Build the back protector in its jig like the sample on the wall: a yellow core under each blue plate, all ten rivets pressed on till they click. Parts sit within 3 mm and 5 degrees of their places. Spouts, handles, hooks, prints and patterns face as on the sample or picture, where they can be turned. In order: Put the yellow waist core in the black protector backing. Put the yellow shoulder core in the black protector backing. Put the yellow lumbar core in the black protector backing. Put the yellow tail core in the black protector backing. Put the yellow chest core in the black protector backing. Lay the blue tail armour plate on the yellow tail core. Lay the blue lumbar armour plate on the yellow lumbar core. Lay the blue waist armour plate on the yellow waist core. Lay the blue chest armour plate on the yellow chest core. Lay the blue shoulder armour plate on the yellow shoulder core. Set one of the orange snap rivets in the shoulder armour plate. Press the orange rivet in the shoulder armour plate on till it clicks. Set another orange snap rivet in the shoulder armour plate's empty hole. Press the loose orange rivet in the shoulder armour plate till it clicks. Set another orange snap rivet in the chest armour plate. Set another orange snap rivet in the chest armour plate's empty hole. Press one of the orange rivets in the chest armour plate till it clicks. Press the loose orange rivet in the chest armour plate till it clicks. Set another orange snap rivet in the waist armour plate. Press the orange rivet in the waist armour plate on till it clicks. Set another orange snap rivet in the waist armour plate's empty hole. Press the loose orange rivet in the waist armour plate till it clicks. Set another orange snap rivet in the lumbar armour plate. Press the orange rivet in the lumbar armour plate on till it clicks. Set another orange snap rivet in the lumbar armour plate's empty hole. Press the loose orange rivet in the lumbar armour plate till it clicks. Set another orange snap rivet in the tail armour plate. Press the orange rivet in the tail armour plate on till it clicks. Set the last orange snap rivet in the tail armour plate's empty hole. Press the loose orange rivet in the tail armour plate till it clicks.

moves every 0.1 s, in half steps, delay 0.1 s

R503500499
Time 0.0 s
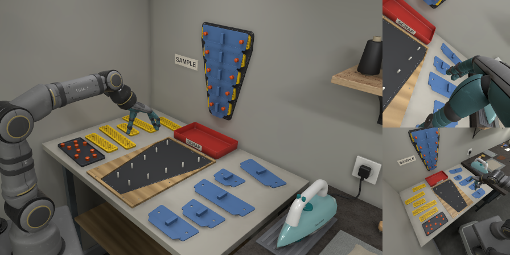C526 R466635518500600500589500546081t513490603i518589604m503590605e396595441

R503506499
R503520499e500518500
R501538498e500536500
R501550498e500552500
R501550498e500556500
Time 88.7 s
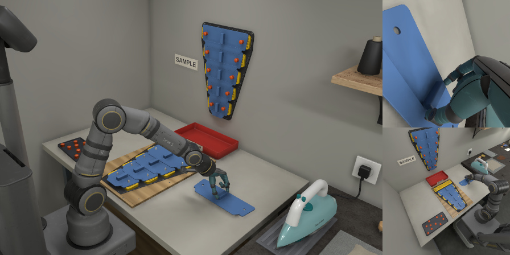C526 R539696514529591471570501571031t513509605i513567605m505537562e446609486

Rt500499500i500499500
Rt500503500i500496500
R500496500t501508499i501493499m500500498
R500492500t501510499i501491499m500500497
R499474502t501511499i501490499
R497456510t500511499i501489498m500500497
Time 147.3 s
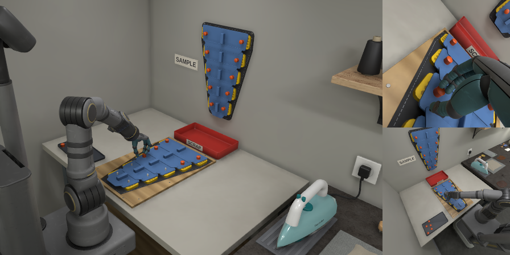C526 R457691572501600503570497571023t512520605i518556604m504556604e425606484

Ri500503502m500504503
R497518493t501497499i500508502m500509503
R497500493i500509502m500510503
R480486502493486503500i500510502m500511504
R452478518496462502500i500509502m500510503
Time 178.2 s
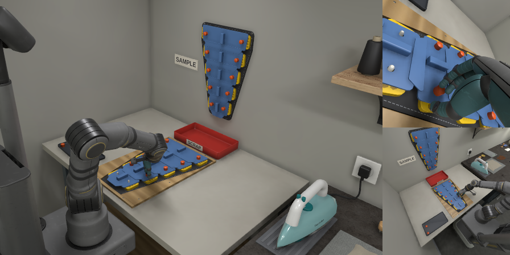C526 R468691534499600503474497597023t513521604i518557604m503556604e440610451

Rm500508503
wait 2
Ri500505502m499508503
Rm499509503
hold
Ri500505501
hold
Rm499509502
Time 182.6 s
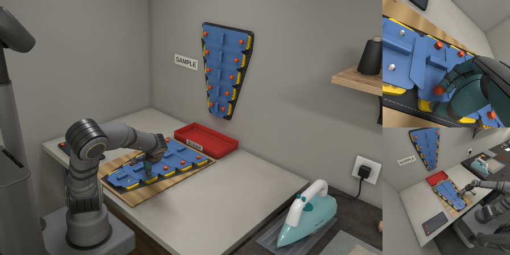C526 R468691534499600503474497597025t513521604i518558604m503558604e440610451

Rm500510505
hold
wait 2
R498510499t500496500i499510502m500514504
R491490504m500515504
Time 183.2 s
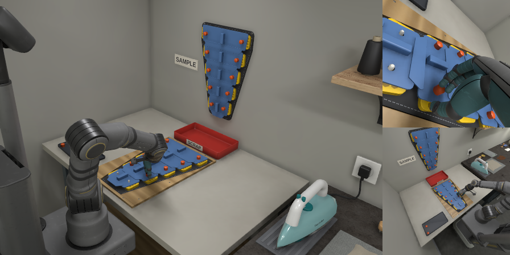C526 R468691534499600503474497597025t513521604i518558605m504558605e440610451

R459482529494506499500i499510502m500515504
R422478560494512499500i499504501m500513503
R391484584497518498500i500496499m500497498
R377492596498520499500i501494499m500490497
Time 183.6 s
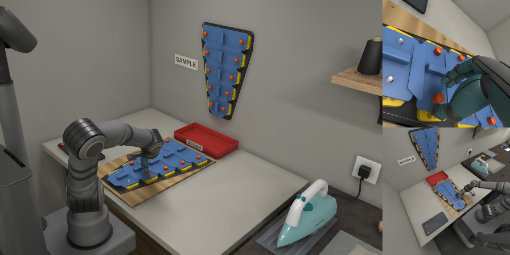C526 R463688538500600500477500597041t512517604i517568607m504573609e437610451

R368500603500522500500m500490497
R365502603502522501500
R363502604502522501500i500499499
R363500604503522502500
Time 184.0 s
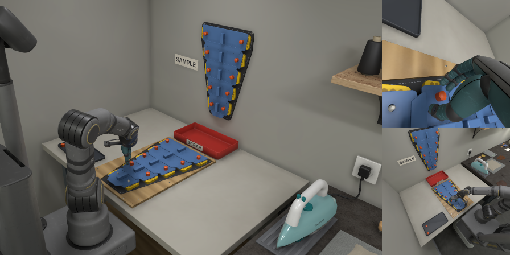C526 R443687554501600499489501599033t513517604i518562606m504563606e431606460

R363500604503522502500
R363500604502522504500
R363500604501522503500
R362500606502522501500
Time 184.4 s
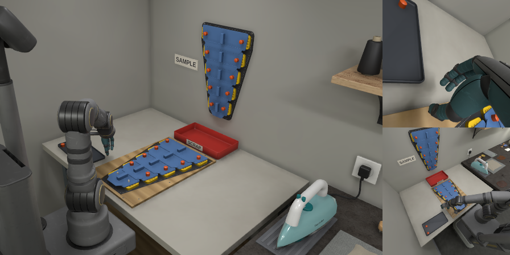C526 R420687571501600499501501600032t513517604i518562605m504562605e426605475

R363500607503522502500e466530619
R366500606504522500500
R369502606504522500500
R376506598503520499500
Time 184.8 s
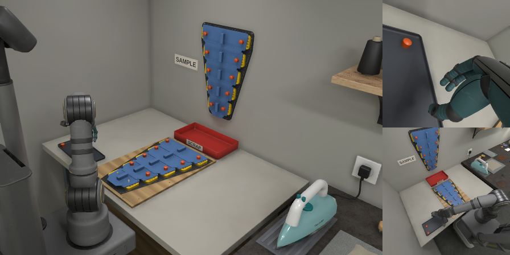C526 R398688588500600498513502599032t513517604i518562605m504562605e422609495

R399520579503516499500
R429532556503512499500
R463530531
hold
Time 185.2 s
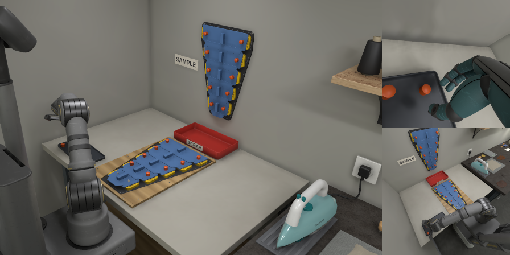C526 R379690602500600499523501597032t513517604i518562605m504562605e412619511

hold
hold
hold
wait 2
R503498499
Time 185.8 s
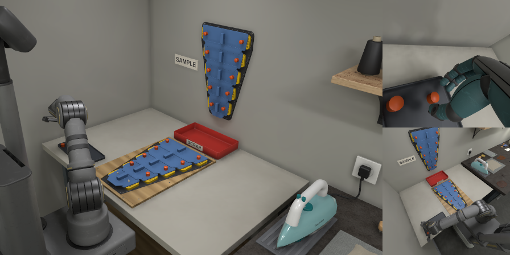C526 R377693604500600500524500597032t513517604i518562605m504562605e410621513

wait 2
R504514500499502502500t500504500i500496500m500495500
R504528500
R504532500i500496500m500495500
R503522499t500503501i500496501m500495500
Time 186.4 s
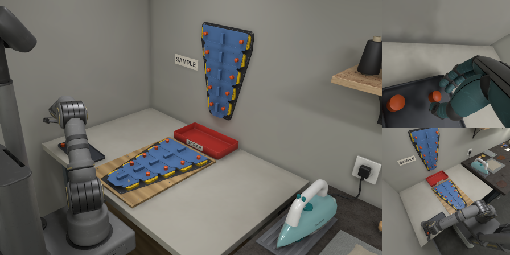C526 R377695604500600500525501597026t513520604i518558605m504558605e410622513

R503510499t500503500i500496500m500495500
Rt500504500i500495500m500495500
Rt500505500i500494500m500495500
Ri500495500m500495500
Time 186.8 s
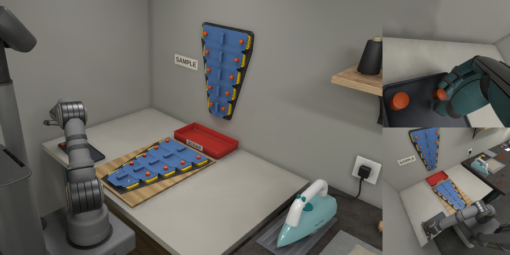C526 R378697604500600500525501597017t513523604i518553605m504552605e409623514

R503496499t500504500i500494500m500494500
R503490499t500499500i500499500m500494500
R504472498t500505499i500497499m500499499
R510454492500504500500t501510497i500495498m500499498
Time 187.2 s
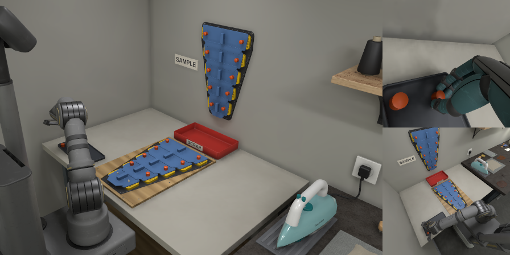C526 R378697604500600499525501597012t513524605i518550606m504547606e409622514

R534438467500520500500t500509498i500497499m500500499
R561436437500538500500t500507498m500499499
R590450405500554500500i499496499m500498499
R607470387500566500500i499495498
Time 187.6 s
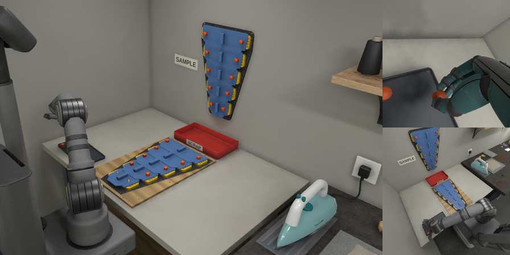C526 R383687598500600500537500593011t513526604i518550606m503549606e411618508

R618488377498572499500t501507498
R620496374498574499500t501508498i500494498m500497499
R621500372498574499500
R622500370498574499500
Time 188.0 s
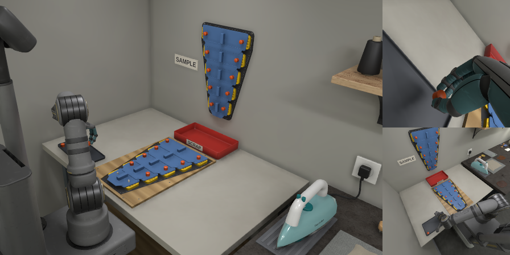C526 R402685579499600500570500572011t513526604i518550605m503549605e417609494

R622500370498576499500i499495498
R621500372498576499500
R620500374498574499500
R615500378498572499500
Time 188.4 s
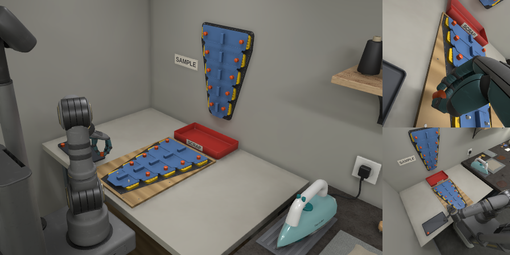C526 R421685558499600501593501536011t513526604i518550605m503549606e423605480

R597506397498560499500
R575510422497546498500
R545510452497528498500
R523506477498514499500
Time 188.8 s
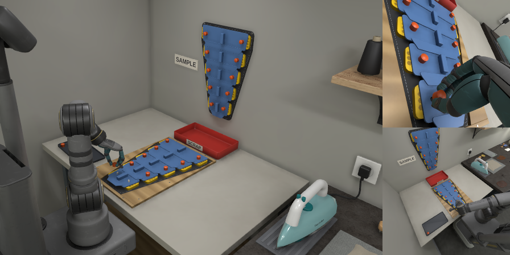C526 R436686541499600500600501505011t513526604i518550605m503549606e428605469

hold
hold
hold
R502504504
R503508507
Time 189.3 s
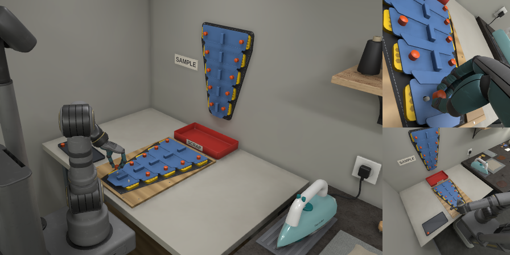C526 R438686539500600500600500501011t513526604i518550605m503549606e428605468

R504516505
R505522503
R504524500
R502522501
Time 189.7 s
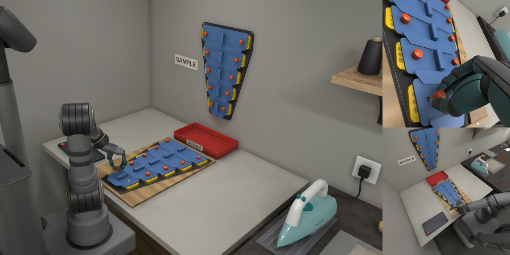C526 R438689540500600500600500501011t513526604i518550605m503549606e428605470

R500516500
R500512500
hold
R503504499
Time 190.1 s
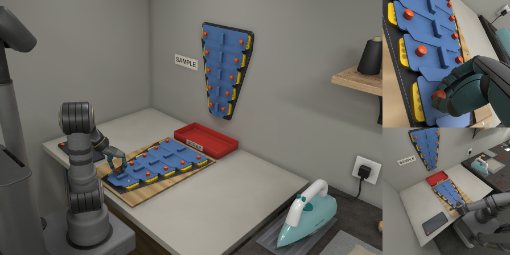C526 R438692540500600500600500501011t513526604i518550605m503549606e427605471

hold
hold
hold
R502502501t500506499i500496499
R502506501t500502500i500499500m500499500
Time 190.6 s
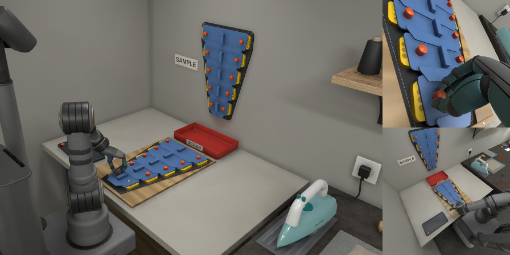C526 R438692540500600500600500501011t513526604i518550605m503549606e427605472

Rt500499500i500501500m500501500
R503500499i500501500m500502500
R501486498t500498500i500502500m500502500
R498476499t500498500i500503500m500503500
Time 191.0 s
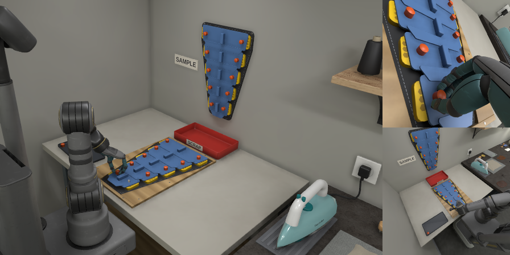C526 R438693540500600500600500501014t512524605i518551605m503550606e427605472

R488472500t500495500i500506500m500507500
R478478501t500496500m500507500
R473490502t500498500i500504500
R477502503
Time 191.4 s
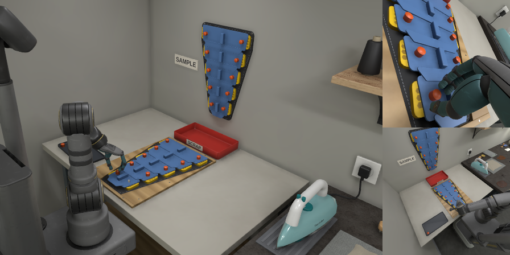C526 R436689540500600500600500501024t512520605i518557605m503557606e427605470

R486512501
R496518500
R500524500
R501534498
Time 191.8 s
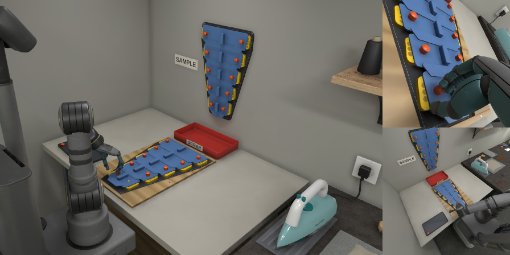C526 R433690540500600500600500501025t512520605i518558605m503558605e427605472

R501534498
Rm501501501
Ri500502501
Rm501502502
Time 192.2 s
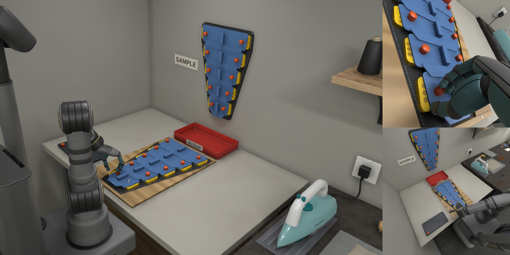C526 R433691540502600501600498501024t512520605i518557604m503557604e426605473

Rm501503502
hold
R497518501t500497500i500507503m501508503
R497496501i500508503m500509503
R486482512497482505500i499509503m500509503
R467478532497454505500m500507502
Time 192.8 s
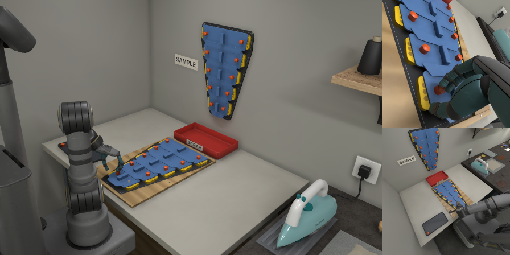C526 R433690540502600500600498501030t512518605i518560606m504561606e426605472

R445478549498426503500i500502500
R430486558501412503500i500497499m500497499
R425494562502406501500
R427498563502406501500i500497499
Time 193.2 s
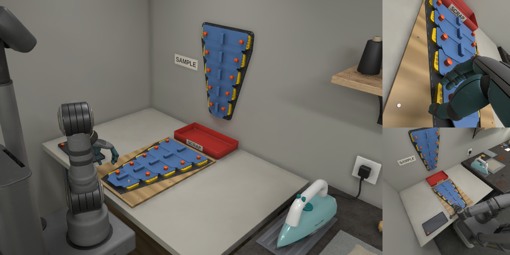C526 R424687548500600499592500540034t512517605i517563606m504564606e427605470

R427500563502404501500m500498499
R424500564501404503500
R424500564501404503500
R424500564501404503500
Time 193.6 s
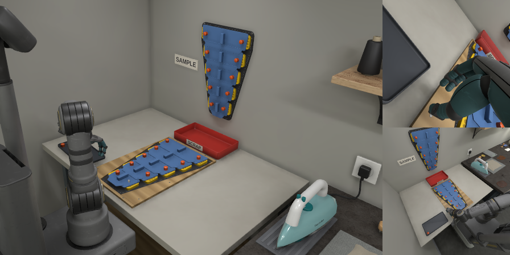C526 R411687559500600499558500581032t512517605i517561606m504562605e426605471

R427500563501406503500
R427500563501404503500
R428498562502406501500
R430498563502408501500
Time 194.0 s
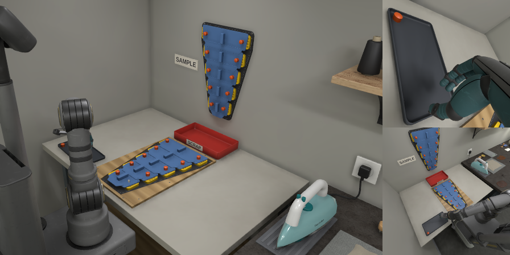C526 R398688569500600498507502600032t512517605i517561606m504562605e425605477

R432498562502410501500
R433498565502410501500
R429498564502408504500
R426498565501406505500
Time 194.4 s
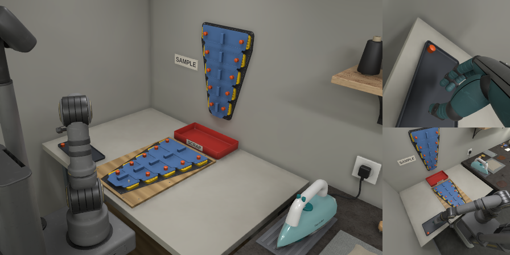C526 R387687579502600499457502590032t512517605i517561606m504562605e422607487

R423500566501404505500e493550612
R423502566500404504500
R429510560501408503500
R441524551501422503500
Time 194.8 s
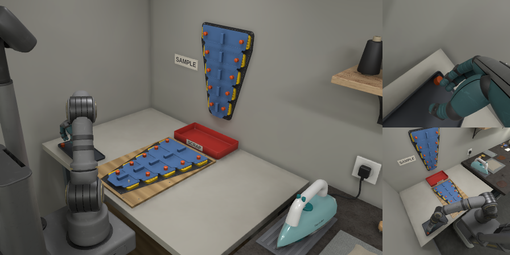C526 R374688590501600499416501555032t512517605i517561606m504562605e420614505

R460532536501442503500
R479526520501468503500
hold
R499502502
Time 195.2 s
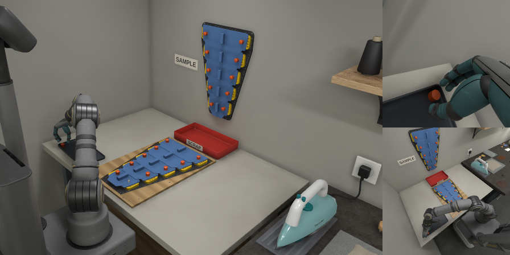C526 R367692596500600499403500526032t512517605i517561606m504562605e418626520

hold
hold
R503504499
R503510499
R502516501
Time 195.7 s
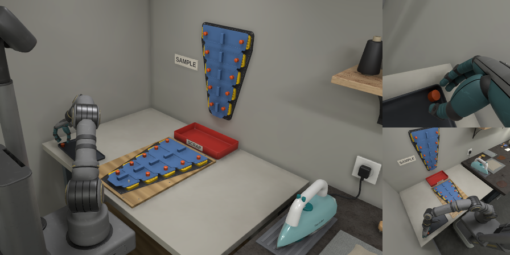C526 R367693596500600500403500525032t512517605i517561606m504562605e418627521

R500518500
hold
R503508499
R508502498
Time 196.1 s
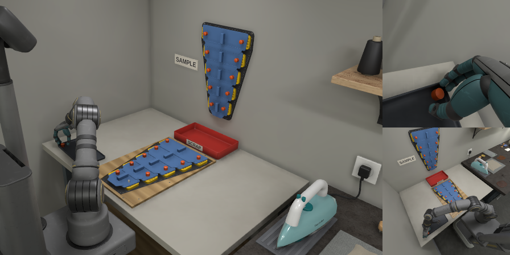C526 R367695597500600500403500525032t512517605i517561606m504562605e418628522

R512500496
R517498494500498500500
R520498493
R522498495
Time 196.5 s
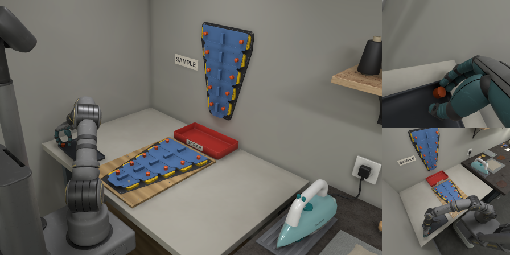C526 R368696596500600500403500525032t512517605i517561606m504562605e419627521

R519498495
hold
hold
hold
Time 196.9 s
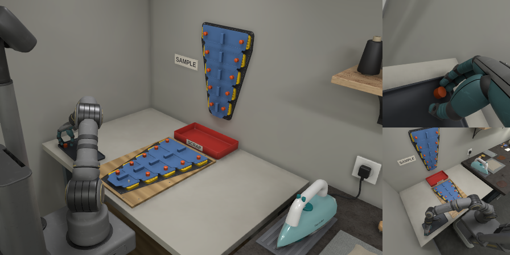C526 R371696595500600500403500525032t512517605i517561606m504562605e421626521

R503478499500502500500
R502462501500508500500
R496462502500534500500
R491478504500562500500
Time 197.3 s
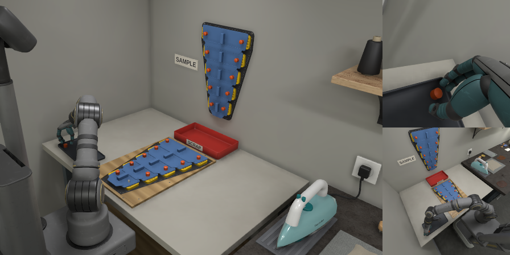C526 R371692596500600500404500527032t512517605i517561606m504562605e421626520

R488498504500580500500
R490508505500580500500
R493508503502556501500
R497504501502530501500
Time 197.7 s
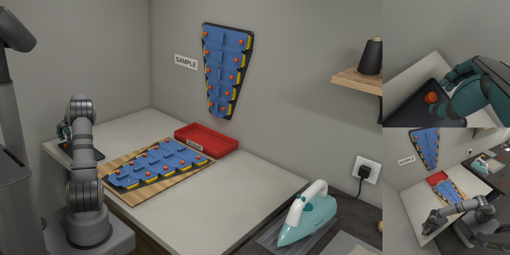C526 R369692596500600499423501564032t512517605i517561606m504562605e417620513

hold
R503500499
hold
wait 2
R503516499t501503500i500496500m500498500
